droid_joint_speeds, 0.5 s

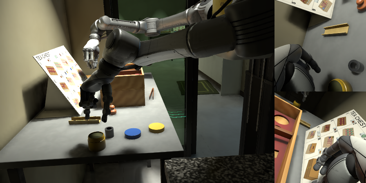R joints 59 55 -47 85 101 -64 -37, 724 -237 153, 3 8 -100, 34 93 9, 19, tips 16 33 134, 26 68 136, 7 68 135, -11 43 71. L joints 48 75 -62 120 48 -55 22, 622 346 101, 10 33 -94, -78 61 13, 44, tips 12 -10 134, 16 -92 135, 7 -47 80, -11 -44 71. Torso joints 707. Base. Camera 489 986 372, 0 -95 -30, -100 1 -5

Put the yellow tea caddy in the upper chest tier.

[0.00, 0.00, 0.00, 0.00, 0.00, 0.00, 0.00, 0.81, 0.000, 0.000, 0.000, 0.000, 0.000, 0.000, 0.000, 0.000, 0.000, 0.000, 0.000, 0.000, -0.02, -0.02, 0.00, -0.05, -0.06, -0.05, 0.06, 0.59, 0.000, 0.000, 0.000, 0.000, 0.000, 0.000, 0.000, 0.000, 0.000, 0.000, 0.000, 0.000, 0.000, 0.000, 0.000, 0.000]
